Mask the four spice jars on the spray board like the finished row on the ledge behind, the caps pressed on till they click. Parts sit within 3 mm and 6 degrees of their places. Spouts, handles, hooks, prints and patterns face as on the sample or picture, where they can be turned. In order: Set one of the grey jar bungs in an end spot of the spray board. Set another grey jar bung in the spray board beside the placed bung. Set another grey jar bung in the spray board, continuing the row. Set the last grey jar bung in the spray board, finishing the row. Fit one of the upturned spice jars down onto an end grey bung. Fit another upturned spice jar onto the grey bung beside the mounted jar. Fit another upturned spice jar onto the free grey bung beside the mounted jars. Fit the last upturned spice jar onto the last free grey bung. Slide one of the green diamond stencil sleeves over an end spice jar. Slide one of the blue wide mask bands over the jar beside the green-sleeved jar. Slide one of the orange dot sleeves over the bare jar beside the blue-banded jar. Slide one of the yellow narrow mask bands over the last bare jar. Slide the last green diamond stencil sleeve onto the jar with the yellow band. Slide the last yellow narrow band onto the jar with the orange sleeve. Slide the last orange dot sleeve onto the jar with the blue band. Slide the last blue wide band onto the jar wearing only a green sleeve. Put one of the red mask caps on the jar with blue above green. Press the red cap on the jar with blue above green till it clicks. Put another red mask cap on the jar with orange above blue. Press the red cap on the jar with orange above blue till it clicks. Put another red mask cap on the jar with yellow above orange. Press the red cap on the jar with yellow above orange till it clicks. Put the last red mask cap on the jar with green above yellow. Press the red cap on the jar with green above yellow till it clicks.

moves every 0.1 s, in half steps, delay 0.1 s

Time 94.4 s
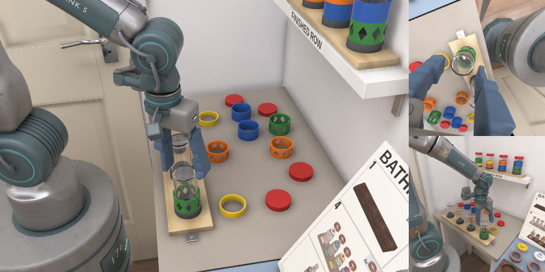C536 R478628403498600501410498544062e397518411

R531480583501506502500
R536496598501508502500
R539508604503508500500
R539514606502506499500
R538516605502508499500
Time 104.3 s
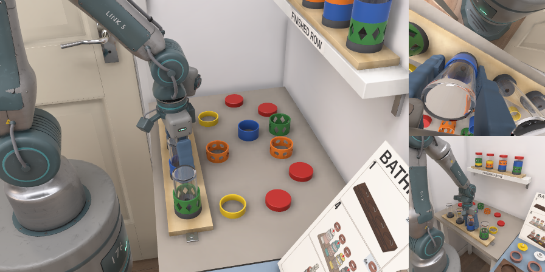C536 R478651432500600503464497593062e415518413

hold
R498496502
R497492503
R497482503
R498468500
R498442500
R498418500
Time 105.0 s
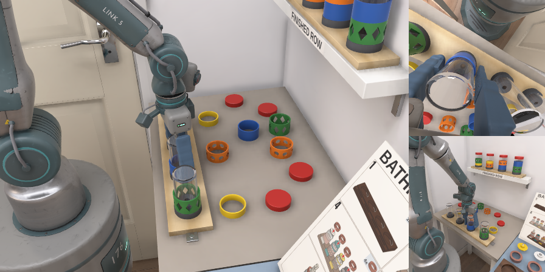C536 R478647432500600503464497593062e412517412

R498406500
R503410503
R515436516
R528468529
R545508545
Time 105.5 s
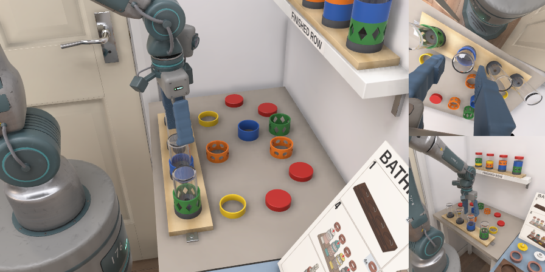C536 R479626433500600503464497593062e399517408

R557538556
R560560559
R556568557
R544566546
R531558533
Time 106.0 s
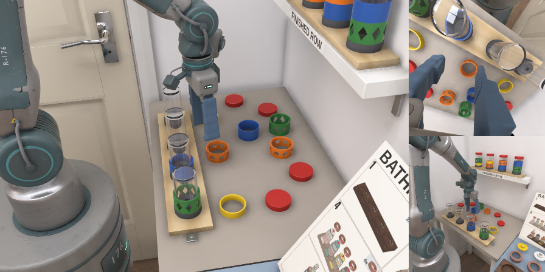C536 R493637447499600502464498593062e421519417

R516542519
R506528508
R502514500
R500506498
hold
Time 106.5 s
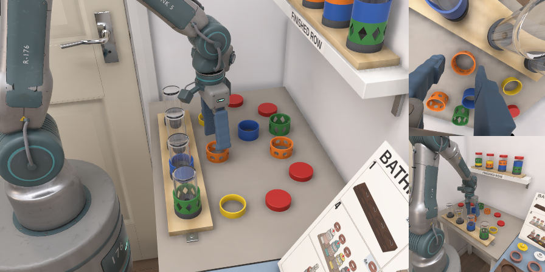C536 R498647452499600502464497593062e432522422

hold
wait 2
R498508500
R496520499
R498530498
R498534498
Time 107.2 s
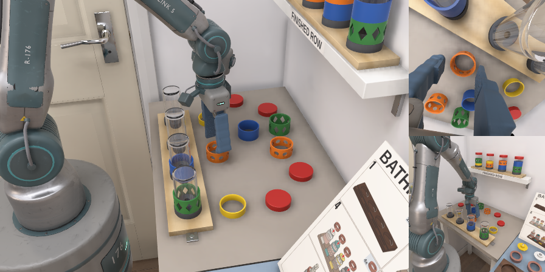C536 R498650452499600503464497593062e434522423

R499532496
R497524497
R498512498
R498504498500500500488
hold
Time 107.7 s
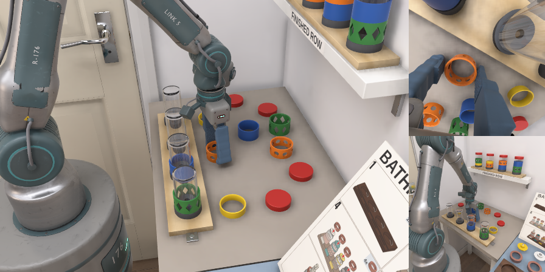C536 R498657452499600503464497593062e439524425

hold
R498496498
hold
hold
R498498500500500500494
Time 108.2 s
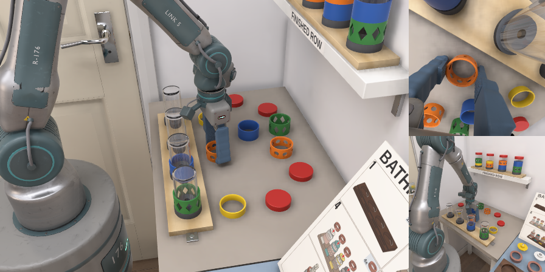C536 R498658452499600503464497593055e439524425

hold
hold
hold
R498486498
R498470498
R496446499
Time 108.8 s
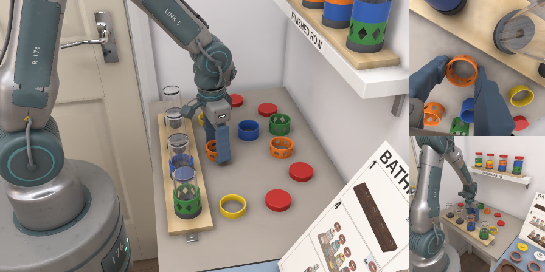C536 R498656452499600503464497593055e438524424

R494426501
R487410503500502500500
R478402505500504500500
R463404508500504500500
R446412513500506502500
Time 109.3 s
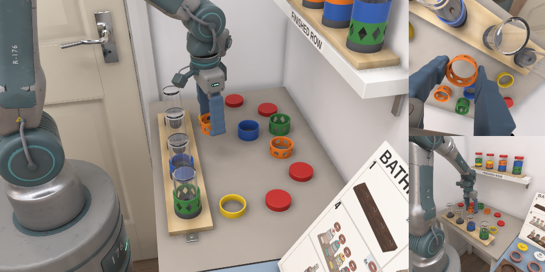C536 R496637453500600503466497594055e424519419

R430430520500508502500
R424452523502510500500
R429476520502510500500
R441494515502508502500
R464508509
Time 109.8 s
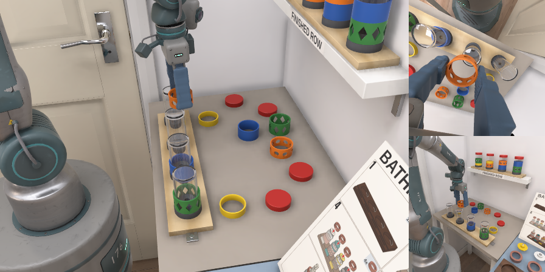C536 R478621458501600503474497596055e406517410

R483514504500502502500
R494512501
R496506500
hold
hold
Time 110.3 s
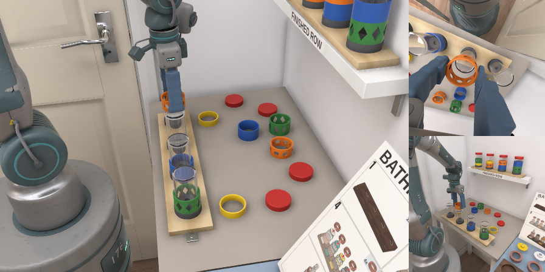C536 R474624459499600503475497597055e404517410

R498498500
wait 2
R498506500
R498516498
R498520498
R496518498
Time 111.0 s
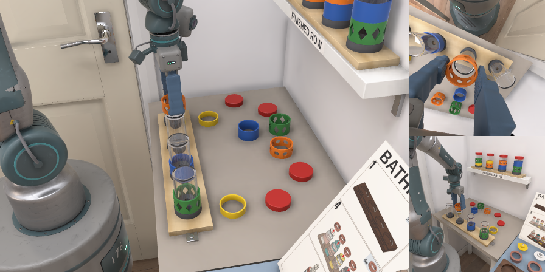C536 R474627459499600503475497597055e405517410

R496520500
R498524500
R498538500
R498552500
R498560500
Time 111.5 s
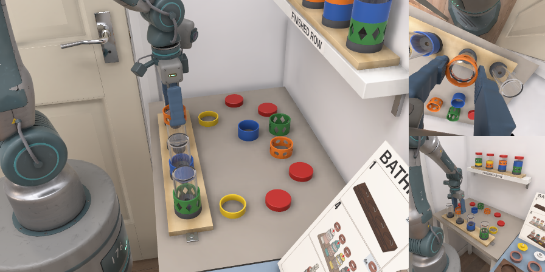C536 R474634459499600503475497597055e409517413

R498560500
R496554498
R498546498
R498528498
R498512500
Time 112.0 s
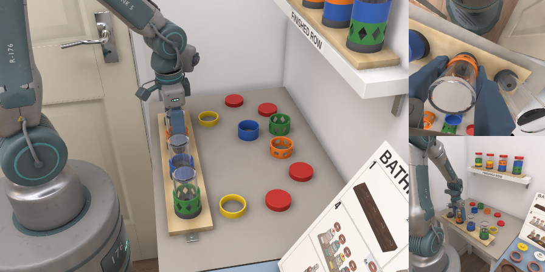C536 R474650459499600503475497597055e418519419

R498502500
hold
R498500498
hold
R498500498500500500510
R498500500500500500507
hold
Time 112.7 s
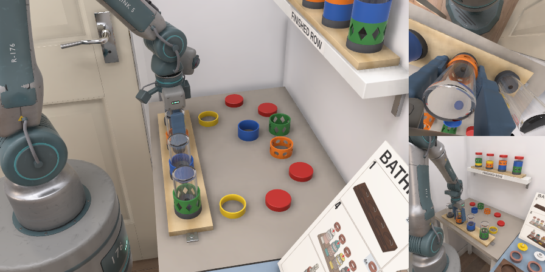C536 R474651459500600503475497597056e420519420

hold
R496496498
hold
hold
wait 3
R498496502
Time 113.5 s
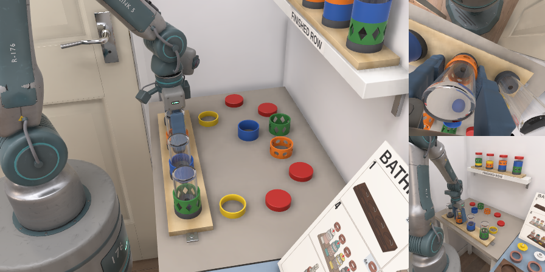C536 R474651459500600503475497597062e420519420

R498492504
R498484502
R498470500
R498446498
R498426498
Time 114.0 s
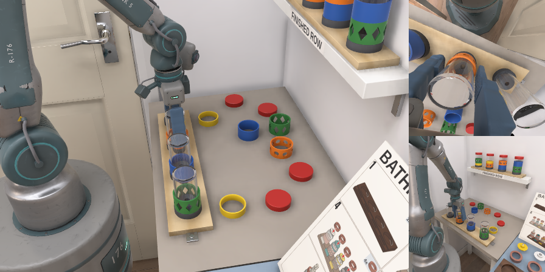C536 R474647460500600503475497597062e418518419

R498420498
R500426500
R507444507500496500500
R520464516500492500500
R541486531500484500500
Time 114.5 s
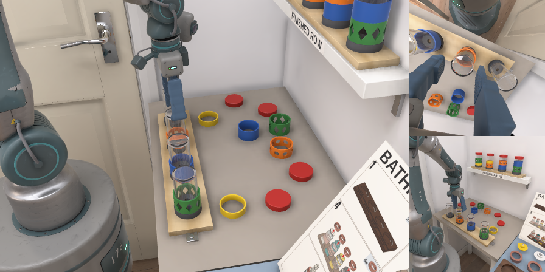C536 R475629461500600503473497596062e408517412

R557504546500476500500
R561520557502468500500
R558530562502464500500
R541536561502464501500
R526540560500464500500
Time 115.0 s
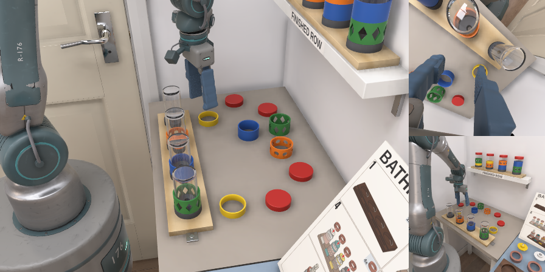C536 R489632473498600503452497588062e423520423

R509544553501464498500
R495548549503464499500
R483548539503470499500
R481544528503478499500
R484532515503488500500
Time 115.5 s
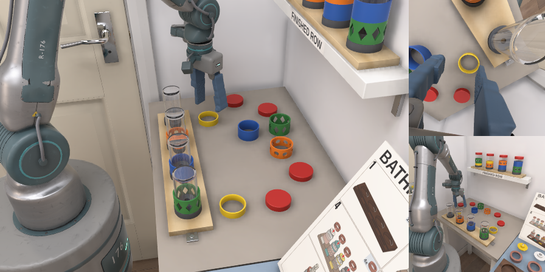C536 R491646488497600502425496567062e434525435

R491522505501494498500
R496510502
R497504500
hold
hold
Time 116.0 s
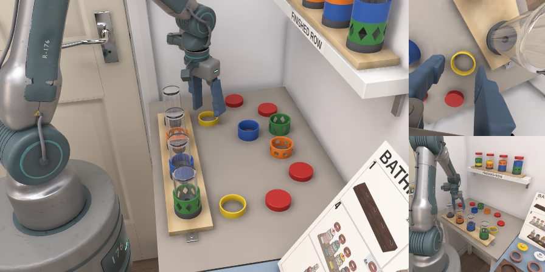C536 R489651489498600503423497563062e436526438

hold
hold
hold
R500496497
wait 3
R497506497
R497516497
R498524499
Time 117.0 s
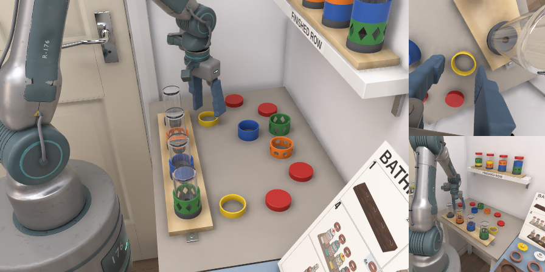C536 R489651489498600503423496563062e436526438

R500526497
R500522497
R500514497
R498506499
R498502499500500500488
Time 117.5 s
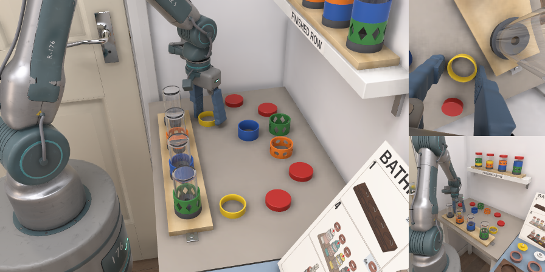C536 R490657489498600503423496563062e439528441

hold
R500498497
R500496497
hold
R498496499500500500494
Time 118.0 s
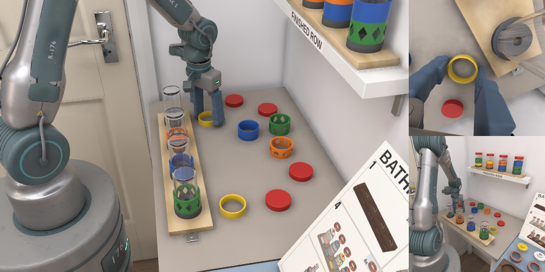C536 R490658489497600503423496563055e440528441

hold
hold
hold
R498486499
R498470499
R497442497
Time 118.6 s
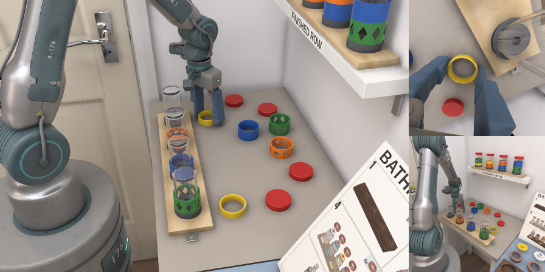C536 R490656489497600503423496563055e439528441

R494420498
R490400497
R484396497
R474410494
R461428491
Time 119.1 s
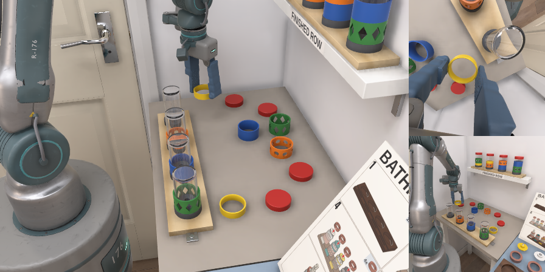C536 R488633488498600503423497563055e429523432

R441446487
R425458484
R425474483
R435486486
R455502490
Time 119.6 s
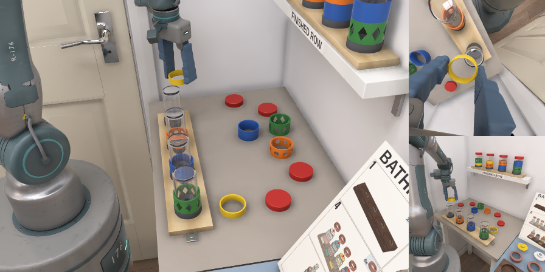C536 R473623485498600503423497563055e415518421

R476510495
R489510498
R496504499
hold
hold
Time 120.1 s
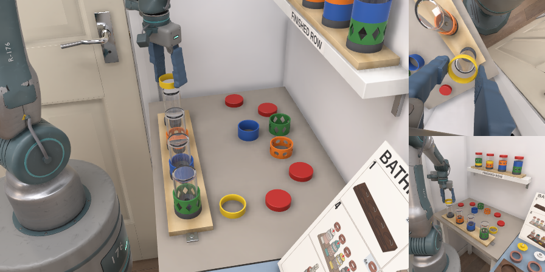C536 R467624484497600503423496563055e412518419

hold
R497498497
hold
R498498499
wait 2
R498506499
R498516499
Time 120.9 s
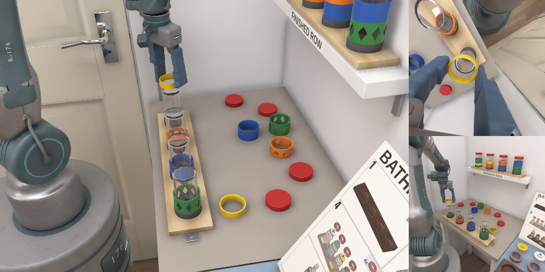C536 R467625484497600503423496563055e413518419

R498520499
R498518499
R497518497
R497524497
R498538499
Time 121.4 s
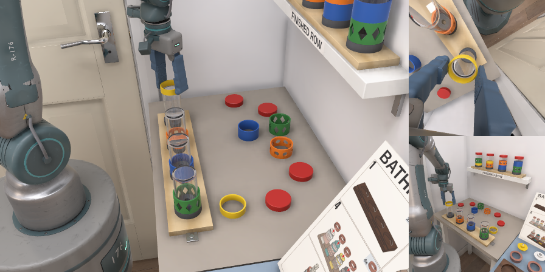C536 R467630484497600502423496563055e414518421

R498552499
R497560497
R497560497
R497554497
R498544499
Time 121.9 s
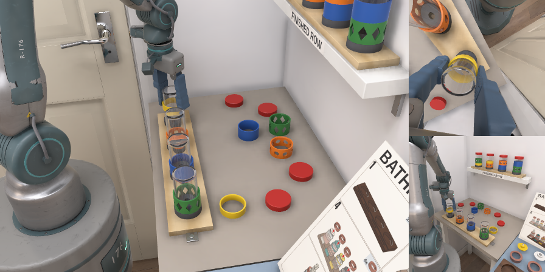C536 R467644484497600502423496563055e420520427

R498528499
R498512499
R497502497
hold
hold
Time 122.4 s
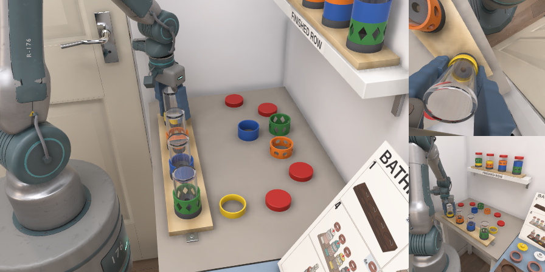C536 R467651484497600503423496563055e423521431

R498498499502500501510
R498498499502500501508
R497498500
hold
hold
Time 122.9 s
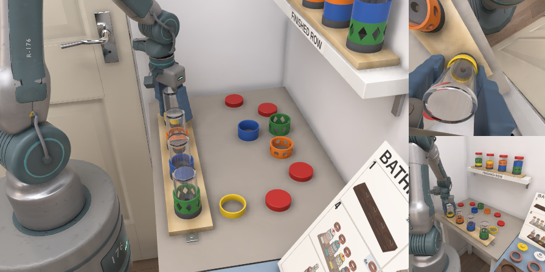C536 R467651484497600503423495563063e423521431

hold
R496496499
R494492501
R496482499
R498468499
R498442499
R498418499
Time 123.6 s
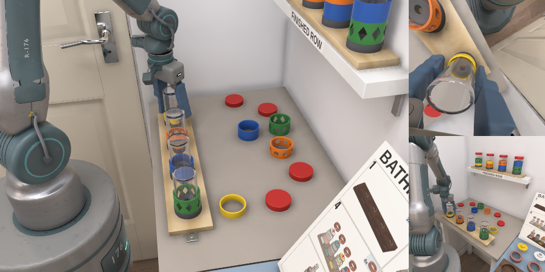C536 R466649484497600503423496563063e422520429

R498410499
R504416498
R525436496501500498500
R549458494504500495500
R577480490505500494500
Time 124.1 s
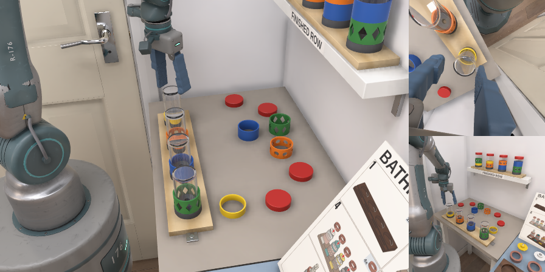C536 R468627484498600504423496563063e414518420

R599496486508500493500
R609508485509500491500
R610514487508500491500
R607520487507500490500
R607522486509500491500
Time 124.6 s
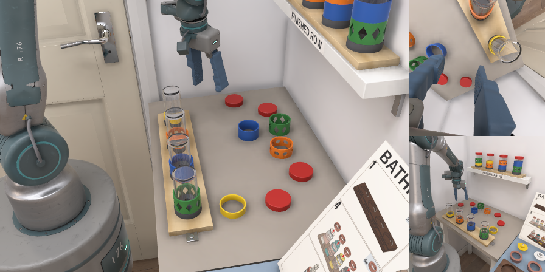C536 R494627481503599510422496563063e424520424

R608524486510500491500
R608526488509500489500
R606530488508500490500
R599534488508502491500
R582538490506502492500
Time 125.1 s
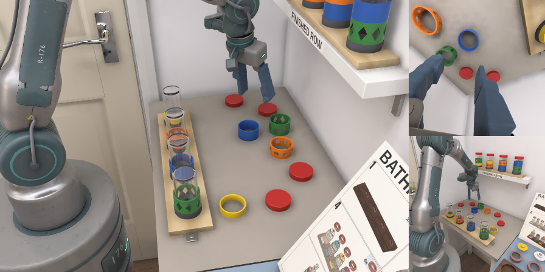C536 R523634478510598518422496562063e442526429

R562536491505500493500
R536530496
R516524498501500496500
R502514500
R499504498
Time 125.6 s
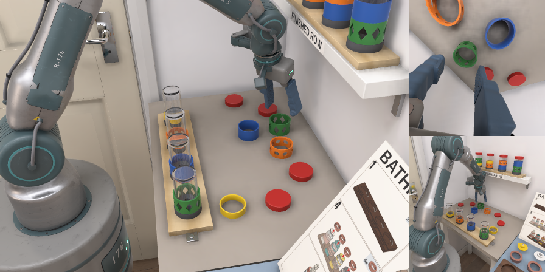C536 R538643476514597522422497562063e454532431

hold
hold
R497498499
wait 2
R497508499
R497522499
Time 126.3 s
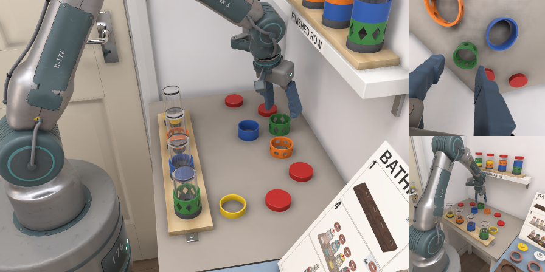C536 R538644476514597522422497562063e454532431

R499534498
R499536498
R499532498
R497524497
R499512498
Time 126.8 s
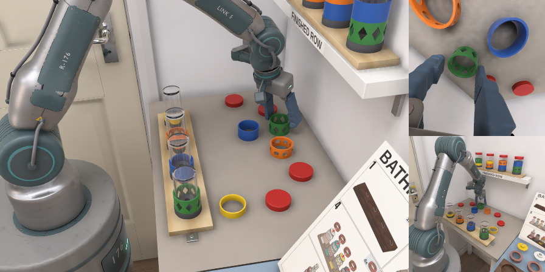C536 R538653476514597522422497562063e458535432

R499504498502500499488
hold
R499498496
hold
R499496498
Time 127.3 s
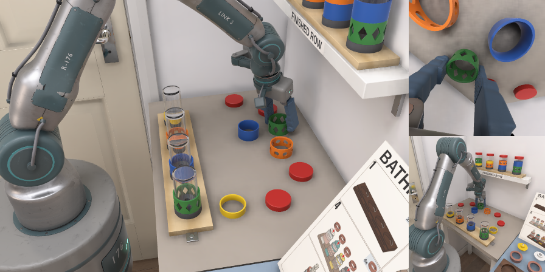C536 R539655476514596522422497562055e459536433

hold
R497496499500500500494
hold
hold
R499484498
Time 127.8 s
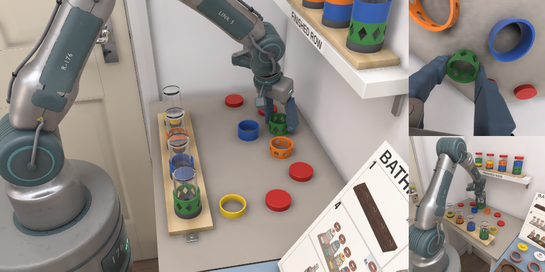C536 R539655476514596522422497562055e459536432

R496470499
R475450502500502500500
R451436505
R425434509500504500500
R409442512498504501500
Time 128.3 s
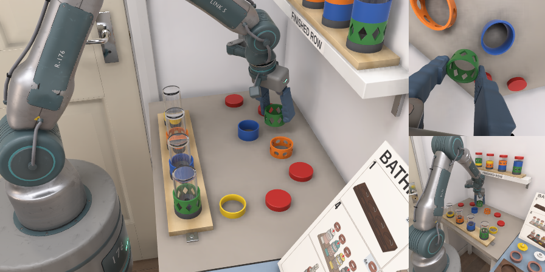C536 R534646477515596522423497563055e452531431

R400448514498504501500
R398452513501504502500
R396456513501504502500
R397456513501504502500
R394456513501506502500
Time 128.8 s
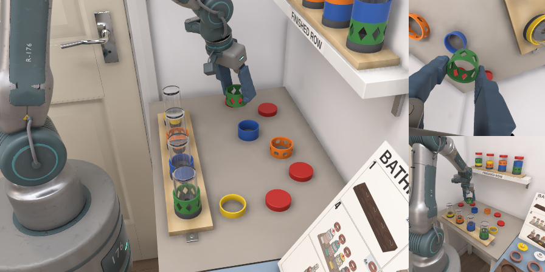C536 R508632480516596521425498566055e428521424

R396458512
R396460513499504503500
R398464513499504503500
R408474512501504502500
R425482511
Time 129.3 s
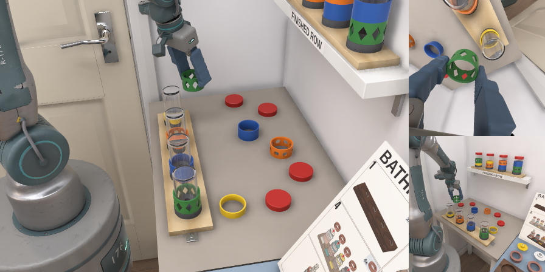C536 R481622484517596520429498570055e408517413

R448494506501502502500
R467502503
R485506502
hold
R497500499
